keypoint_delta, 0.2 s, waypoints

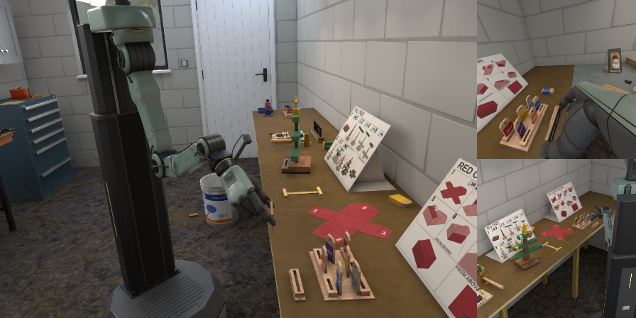R 60 449 868, 66 75 -4, -6 0 -100, 52, tips 20 8 149, 19 104 150, 8 54 76, -13 52 67. Base. Camera 601, -2 32 95, 100 6 0

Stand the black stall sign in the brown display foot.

R494490554500498483501498514t500515499i501484499m500499501r500500500 B500500500
